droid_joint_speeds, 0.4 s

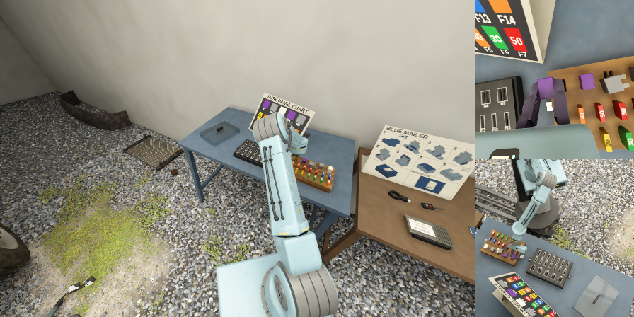R joints -1 56 -42 96 -61 -18 -77, 656 -324 101, 52 -46 -72, -66 -75 0, 20. Torso joints 541. Base. Head -12 43. Camera 21 168 714, 72 -15 -68, -20 -98 0

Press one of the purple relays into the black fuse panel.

[-0.03, -0.05, 0.27, -0.17, -0.82, 0.40, 0.63, 1.00, 0.003, 0.000, 0.000, 0.000, 0.00, 0.00]
